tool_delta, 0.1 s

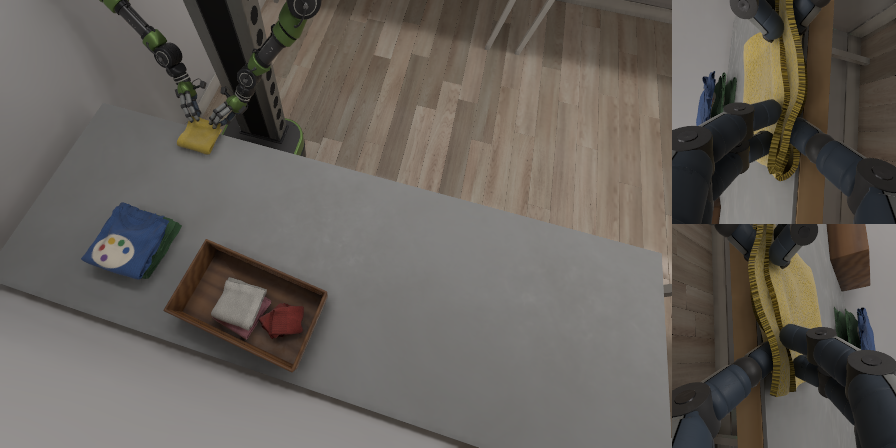R -552 1027 814, 29 31 -91, -10 -93 -35, 2, tips 0 -10 147, 12 6 148, -12 11 148. L -469 1034 792, -73 29 -62, 10 94 32, 3, tips 0 9 146, 12 -10 148, -12 -12 148. Base. Camera 1835, 1 94 34, 100 -1 0

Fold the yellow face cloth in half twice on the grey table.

R499500500500500500498t500515493i500487494m500490496 L501497499498500499497t500485493i500513494m500511496 B500500500
